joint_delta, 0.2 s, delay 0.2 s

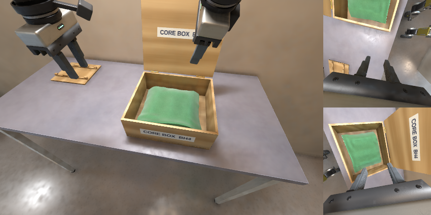R joints 103 33 -76 109 83 -96 -6, 461 -90 333, 44 6 -90, 89 -17 42, 57. L joints 112 53 -94 106 102 -95 -48, 437 227 290, 10 -2 -99, -98 19 -10, 39. Torso joints 471. Base. Head 0 49. Camera 118 0 492, 66 0 -75, 0 -100 0

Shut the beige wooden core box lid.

R496502497504496503503500 L495502498504495505502500 T507 B500500500
